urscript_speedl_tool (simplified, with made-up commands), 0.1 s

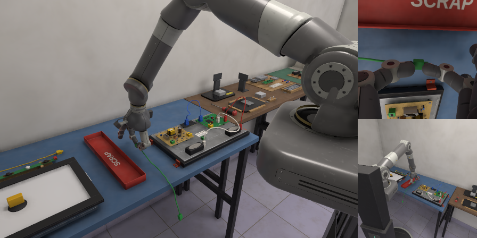R -159 587 880, -8 99 10, -62 -13 77, 10, tips 0 -16 158, 30 95 177, 0 18 160, -30 95 176. Base. Camera 1447, 1 46 89, 100 -3 0

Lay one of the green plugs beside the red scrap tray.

speedl(in_tool([-0.005, 0.076, 0.139, 0.00, 0.00, 0.00]), a=5)
rq_move(255)
set_thumb([0.000, 0.000, 0.000])
set_index([0.000, 0.000, 0.000])
set_middle([0.000, 0.000, 0.000])
set_ring([0.000, 0.000, 0.000])
set_base([0.000, 0.000, 0.00])
